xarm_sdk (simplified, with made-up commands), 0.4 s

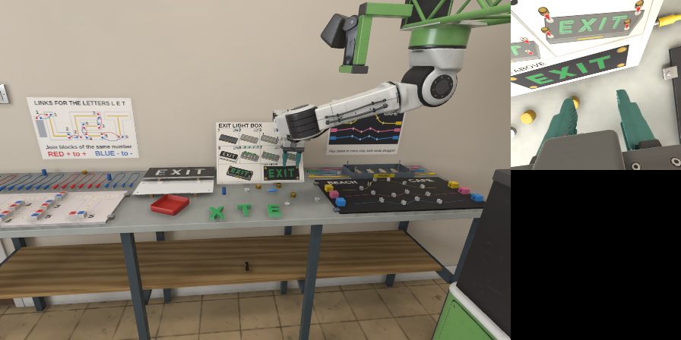R 724 291 108, 18 0 -98, -7 -100 -1, 50. Base. Camera -457 596 537, 93 -11 -36, -11 -99 2
arm.set_servo_cartesian([723.5, 291.2, 107.9, -179.2, -10.1, -4.3])
arm.set_gripper_position(448)
base.move(0.0, 0.0, 0.0)

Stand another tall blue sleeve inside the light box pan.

arm.set_servo_cartesian([723.5, 290.8, 108.1, -179.2, -10.1, -4.3])
base.move(0.0, 65.2, 0.0)
